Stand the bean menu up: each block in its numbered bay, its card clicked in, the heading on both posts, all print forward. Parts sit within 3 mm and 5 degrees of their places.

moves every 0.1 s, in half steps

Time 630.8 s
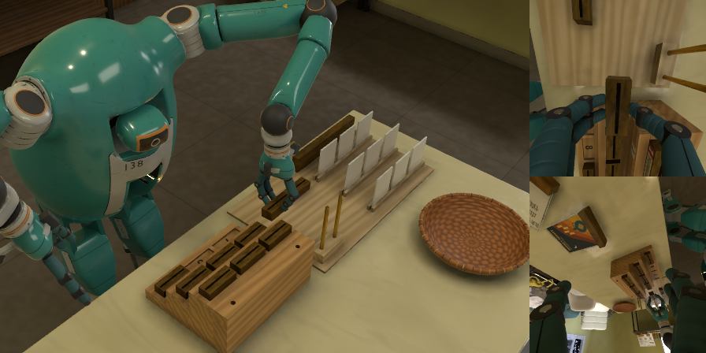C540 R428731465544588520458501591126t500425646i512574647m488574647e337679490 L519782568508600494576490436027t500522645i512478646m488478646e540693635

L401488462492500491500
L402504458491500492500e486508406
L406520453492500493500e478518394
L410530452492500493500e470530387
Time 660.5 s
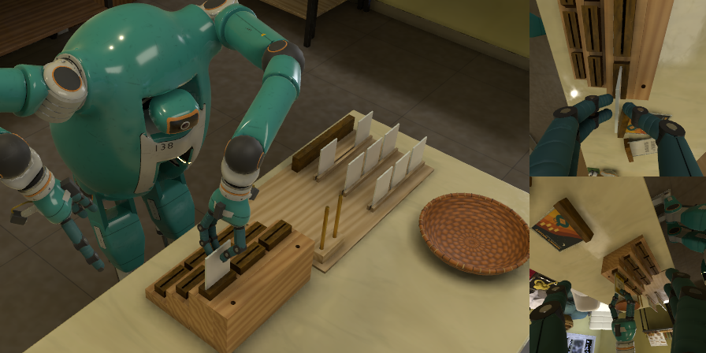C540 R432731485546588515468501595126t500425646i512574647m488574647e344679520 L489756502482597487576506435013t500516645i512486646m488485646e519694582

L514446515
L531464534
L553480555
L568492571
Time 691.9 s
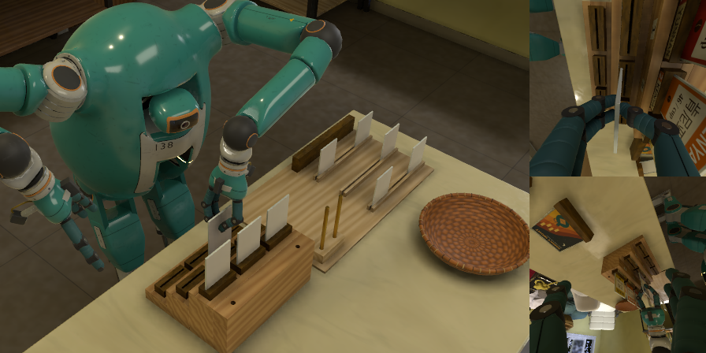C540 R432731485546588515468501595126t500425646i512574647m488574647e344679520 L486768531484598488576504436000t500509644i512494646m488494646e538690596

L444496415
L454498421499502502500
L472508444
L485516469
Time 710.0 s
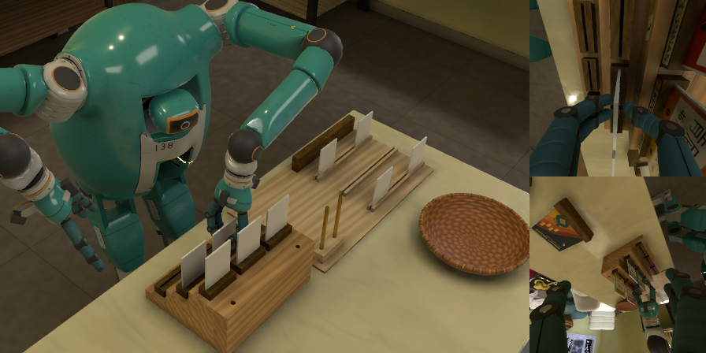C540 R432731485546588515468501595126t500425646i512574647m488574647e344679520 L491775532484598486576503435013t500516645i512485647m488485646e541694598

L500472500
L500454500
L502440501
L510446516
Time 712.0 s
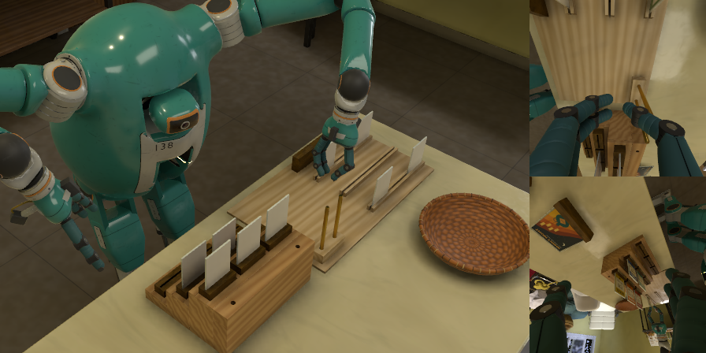C540 R432731485546588515468501595126t500425646i512574647m488574647e344679520 L555770585487598485576501435013t500516645i512485647m488485646e562690663

L589524553
L589524553
L591522551498498499500
L589520553
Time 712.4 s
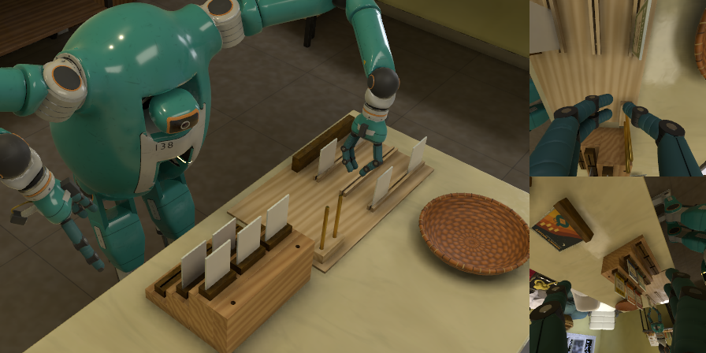C540 R432731485546588515468501595126t500425646i512574647m488574647e344679520 L574775596487598484577500436013t500516645i512485647m488485646e561692672

L586520553
L582520549
L571522543
L549524529500500497500
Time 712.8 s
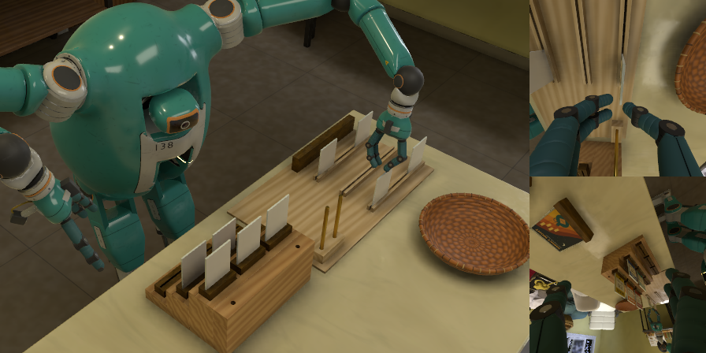C540 R432731485546588515468501595126t500425646i512574647m488574647e344679520 L591779606487598484577500436013t500516645i512485647m488485646e561696675

L528526516
L512518505
L504506501
hold
hold
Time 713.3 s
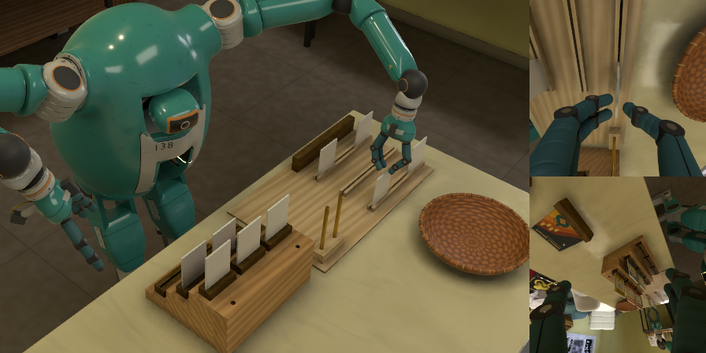C540 R432731485546588515468501595126t500425646i512574647m488574647e344679520 L593782607488598484577499436013t500516645i512485647m488485646e561698674

hold
L499518502e502502494
L499538502e505508488
L500556500
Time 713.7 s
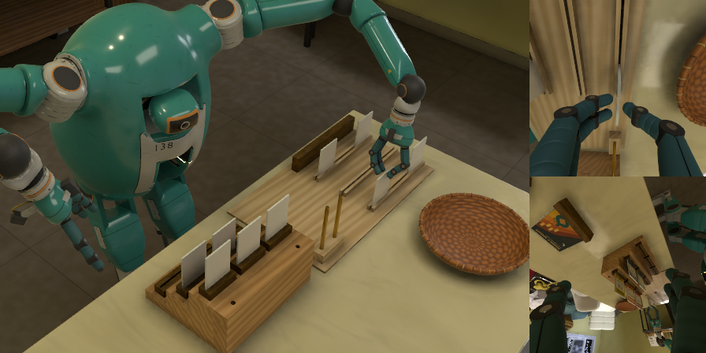C540 R432731485546588515468501595126t500425646i512574647m488574647e344679520 L593788607488598484577499436013t500516645i512485647m488485646e562698673

L500560500t500496500i500505500m500504500
L500546500m500505500
L500524500t500496500i500506500
L500508500t500496500i500506500m500505500
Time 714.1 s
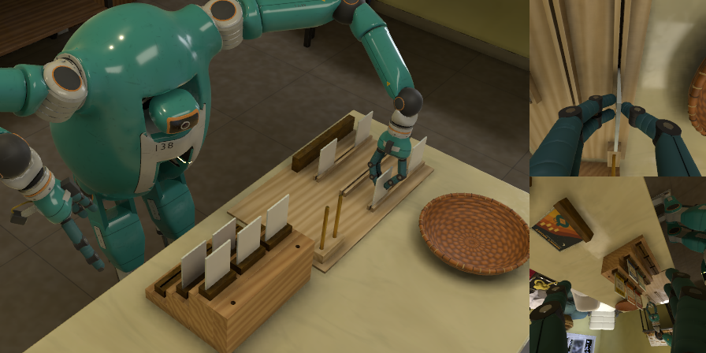C540 R432731485546588515468501595126t500425646i512574647m488574647e344679520 L593796607488598484577499436005t500512645i512490647m488489647e563703671

Lt500496500i500506500m500505500
Lt500496500m500505500
Lt500499500i500502499m500501500
Lt500490496i500508496m500506497
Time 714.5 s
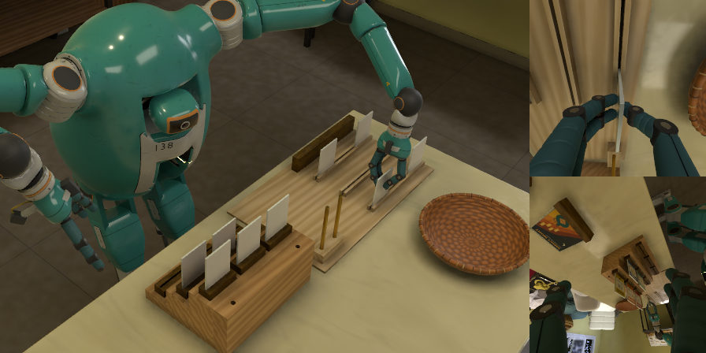C540 R432731485546588515468501595126t500425646i512574647m488574647e344679520 L593796607488598484577499436001t500511646i512492648m488492647e563703671

L500496500t500481490i500515492m500513493
L500488500t500475485i500520489m500518490
L500474500t500477486
L497466497t500477486i500521489m500518491
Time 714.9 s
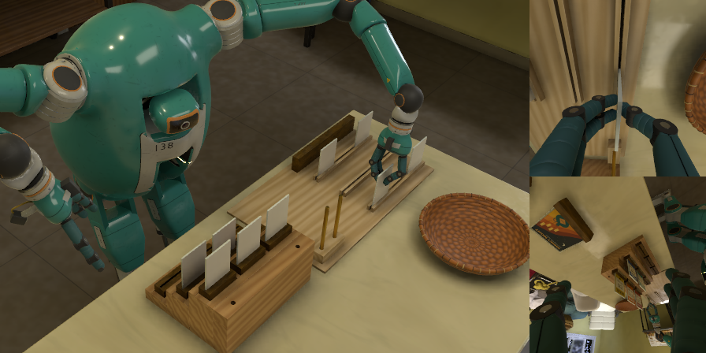C540 R432731485546588515468501595126t500425646i512574647m488574647e344679520 L593792608488598484577499436000t500508645i512493647m488493646e562701672

L481466489
L460470476
L437474462502500501500
L420476452
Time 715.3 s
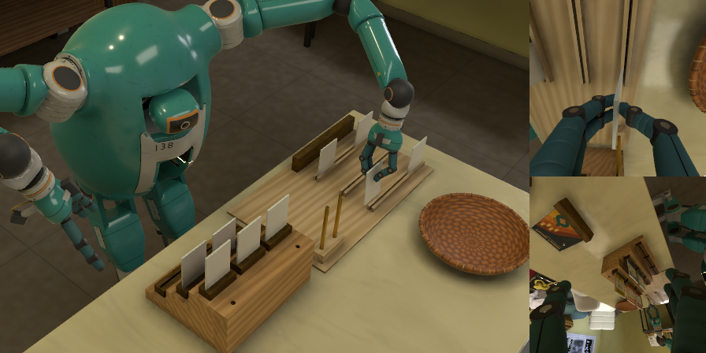C540 R432731485546588515468501595126t500425646i512574647m488574647e344679520 L583786602488598485577500436000t500508644i512493647m488493646e562698673

L414474447500502503500
L412472446e501478477
L412474446
L412472446502500501500
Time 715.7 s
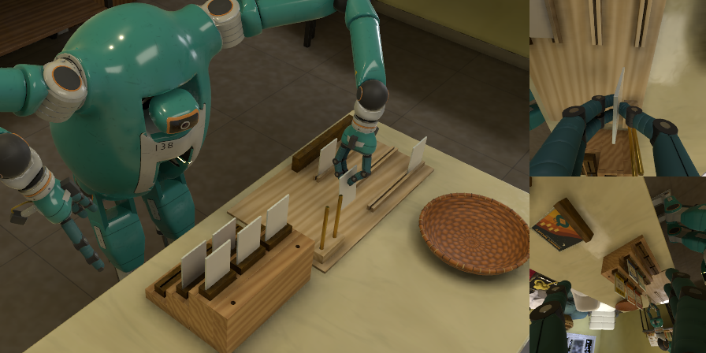C540 R432731485546588515468501595126t500425646i512574647m488574647e344679520 L564780590487598485576500436000t500508644i512493647m488493646e562694668

L414472447
L414472447500500503500
L411474450
L409476449502500501500t500478488m500520490e500484439
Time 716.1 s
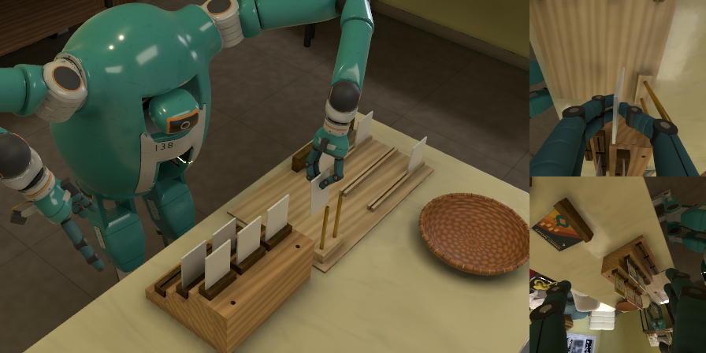C540 R432731485546588515468501595126t500425646i512574647m488574647e344679520 L545775579486598486577502436000t500508644i512493647m488493646e563692659

L409478449e498484432
L409478449500500503500e493486428
L408482450
L409480449500502503500
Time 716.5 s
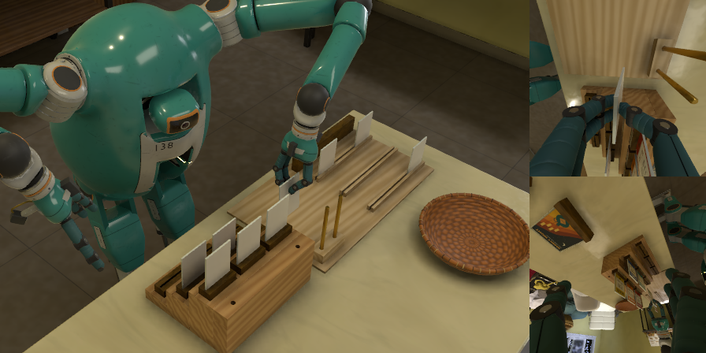C540 R432731485546588515468501595126t500425646i512574647m488574647e344679520 L525770568485598486576503436000t500508644i512493647m488493646e562688644

L412484446
L419484438
L431490436502500501500
L448496437e470498424
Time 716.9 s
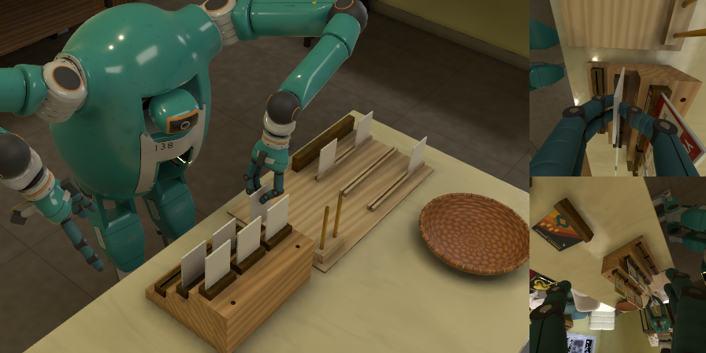C540 R432731485546588515468501595126t500425646i512574647m488574647e344679520 L509768555484598488576505435000t500508644i512493647m488493646e557688625

L470510456
L487520475499500502500
L498516490
hold
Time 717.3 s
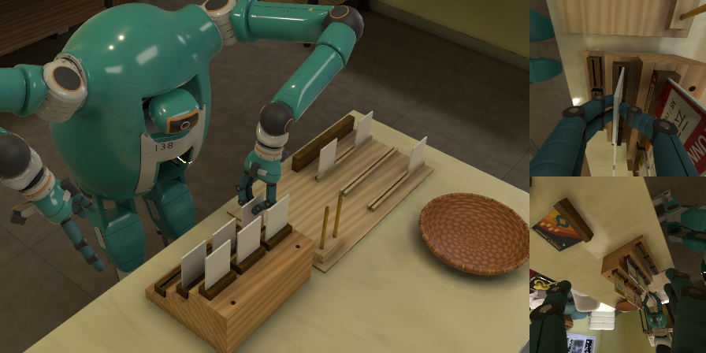C540 R432731485546588515468501595126t500425646i512574647m488574647e344679520 L506770550483598488576505435000t500508644i512493647m488493646e554689617

L500500500
hold
hold
hold
L498502499503498503500
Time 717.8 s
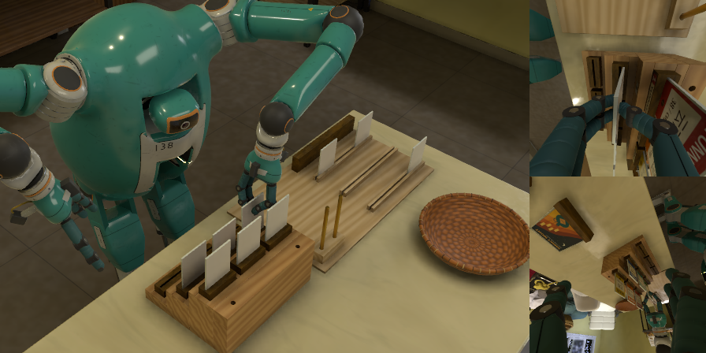C540 R432731485546588515468501595126t500425646i512574647m488574647e344679520 L506770550483598488576505435000t500508644i512493647m488493646e554689617

L497504497505496504500
L494504498506496505500
L496506499506498505500
L498508499505498504500
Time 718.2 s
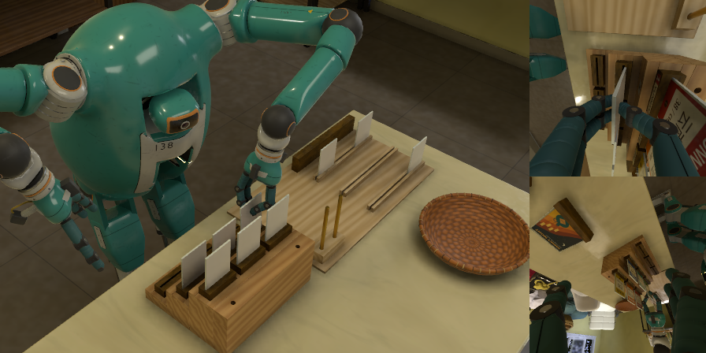C540 R432731485546588515468501595126t500425646i512574647m488574647e344679520 L505770550480598491577510437000t500508644i512493647m488493646e553691616

L500512500
L499518502
L499526502
L500528500
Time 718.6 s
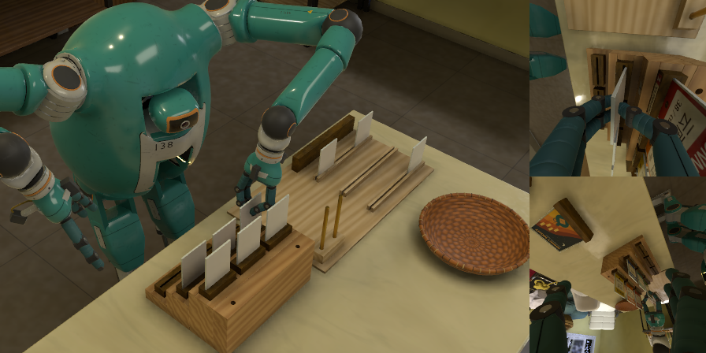C540 R432731485546588515468501595126t500425646i512574647m488574647e344679520 L505771550479597490578510438000t500507644i512493647m488492646e553691616

L500530500
hold
hold
hold
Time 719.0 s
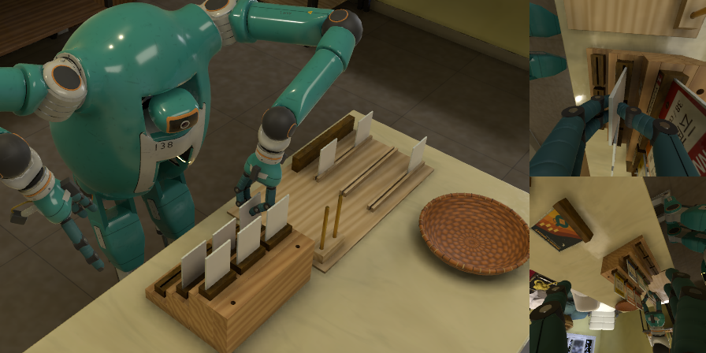C540 R432731485546588515468501595126t500425646i512574647m488574647e344679520 L505771550479597491577511438000t500506643i512492647m488491647e554692616

hold
L500522500
L500516500
L500508500
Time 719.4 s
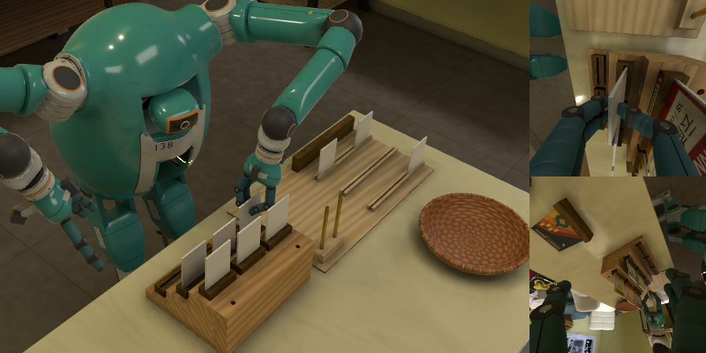C540 R432731485546588515468501595126t500425646i512574647m488574647e344679520 L505771550479597491577511438000t500506643i512492647m488491647e554692616

L501502498
L501502498
hold
L500502500
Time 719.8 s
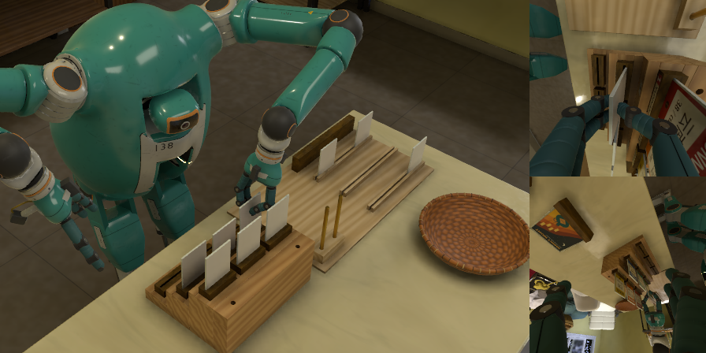C540 R432731485546588515468501595126t500425646i512574647m488574647e344679520 L505771550479597491577511438000t500506643i512492647m488491647e554691616

hold
hold
L502504501503502503500
L503504500505502507500
L504506498508502509500
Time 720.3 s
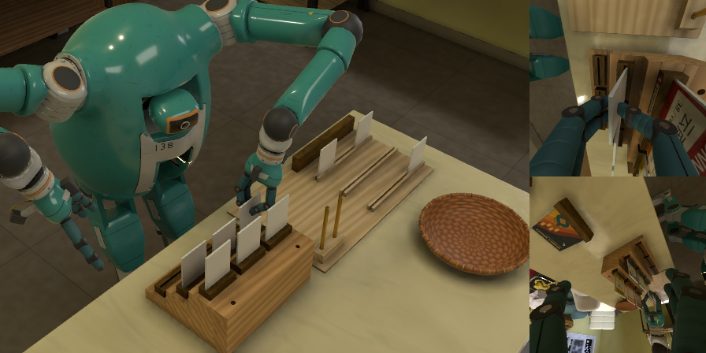C540 R432731485546588515468501595126t500425646i512574647m488574647e344679520 L505771550477597493577514437000t500506643i512492647m488491647e554692616

L504506501508502509500
L502506501
hold
L502514501
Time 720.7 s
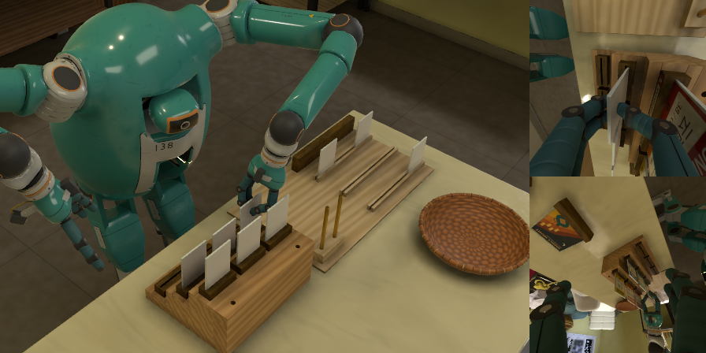C540 R432731485546588515468501595126t500425646i512574647m488574647e344679520 L505771549473596496575519437000t500506643i512492647m488491647e554694616

L502520501
L500524503
L500526503503500500500
hold
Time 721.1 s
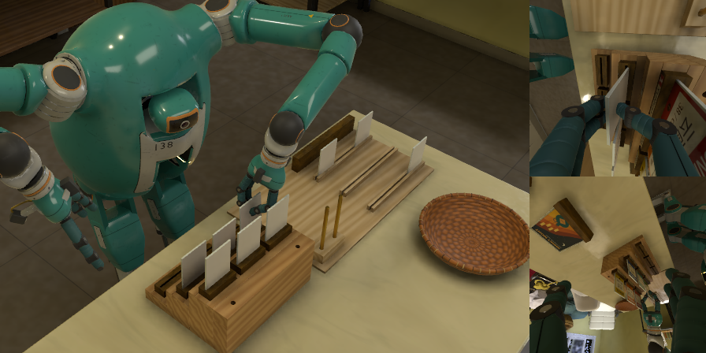C540 R432731485546588515468501595126t500425646i512574647m488574647e344679520 L505771549473596496575519437000t500505643i512491647m488490647e554694616

hold
L503520503
L503514503
L502506501
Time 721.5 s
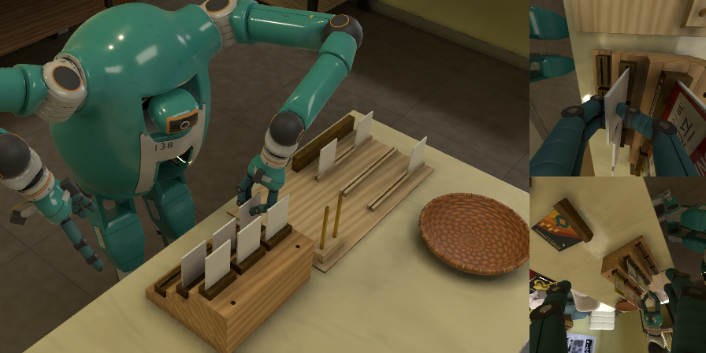C540 R432731485546588515468501595126t500425646i512574647m488574647e344679520 L505771550473596497575519437000t500505643i512491647m488490647e554695616

L502500501
L502500501
L502500501
hold
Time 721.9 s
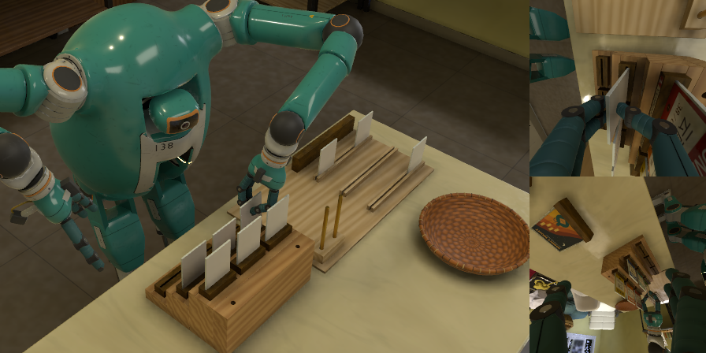C540 R432731485546588515468501595126t500425646i512574647m488574647e344679520 L506771550473596497575519437000t500505643i512492647m488491647e554694616

hold
hold
L501498498503500503500i500522489m500521490
L503496500505502507500
L504496498508502509500
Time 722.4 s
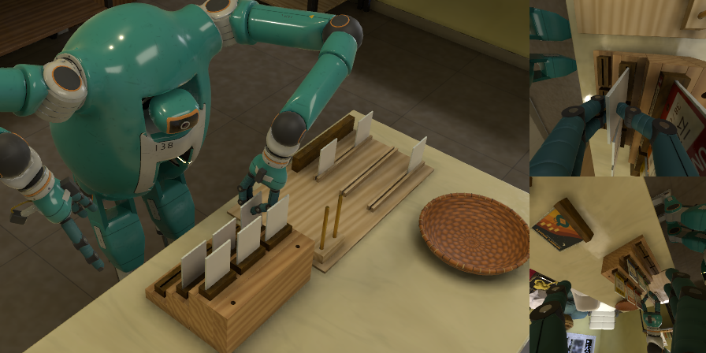C540 R432731485546588515468501595126t500425646i512574647m488574647e344679520 L506770550471596499575522437000t500505643i512491647m488491647e554695616

L503498500508502509500
L501498498
L503500500
L500508500
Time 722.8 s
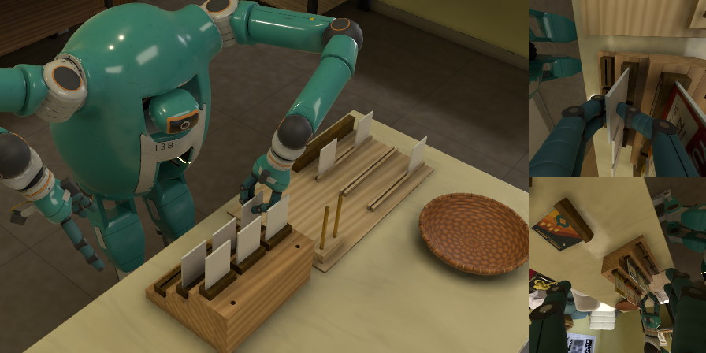C540 R432731485546588515468501595126t500425646i512574647m488574647e344679520 L506770550467594502573527437000t500505643i512491648m488491648e554696615

L500516500
L500516500
L500510500
hold
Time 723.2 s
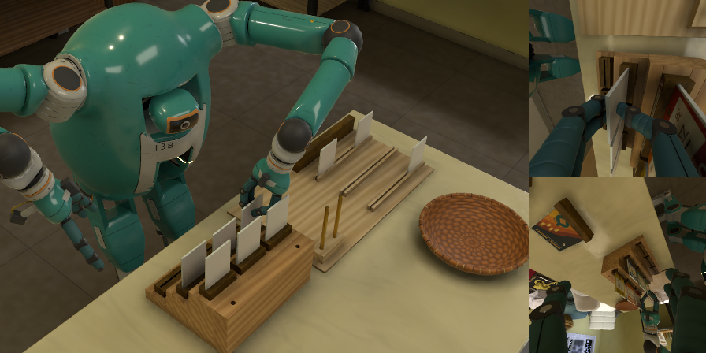C540 R432731485546588515468501595126t500425646i512574647m488574647e344679520 L506772550467594502573527437000t500505643i512491648m488491648e554697615

hold
L502504501
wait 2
L500510500
L500518500
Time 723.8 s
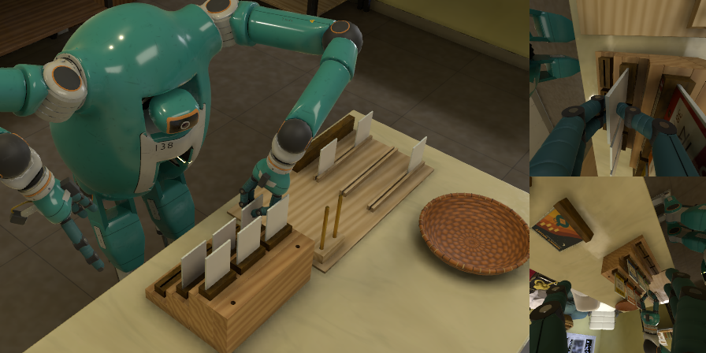C540 R432731485546588515468501595126t500425646i512574647m488574647e344679520 L506773550467594502573527437000t500505643i512491648m488491648e554698615

L502522501
L500524503
L500522503
L500516500
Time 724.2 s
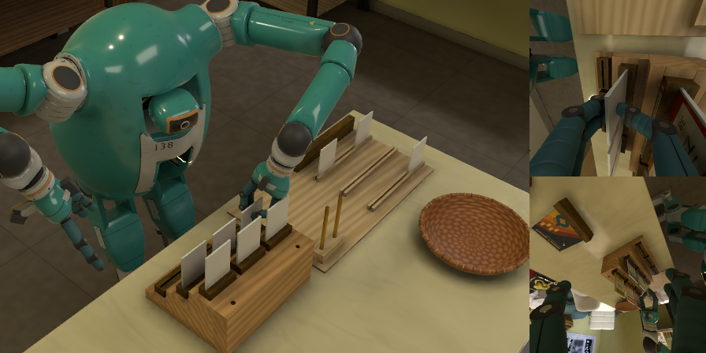C540 R432731485546588515468501595126t500425646i512574647m488574647e344679520 L506775550467594502573527437000t500505643i512491648m488490647e554699615

L500508500
L499500502
L499494502
L500492500
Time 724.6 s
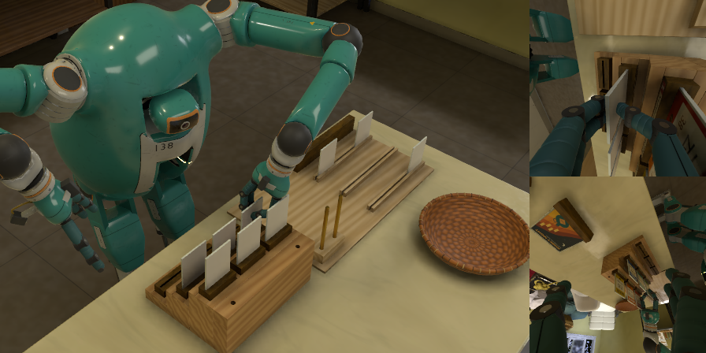C540 R432731485546588515468500595126t500425646i512574647m488574647e344679520 L506774550467594502573527437000t500505643i512491648m488491648e554699615

L500492500
L500494500
hold
hold
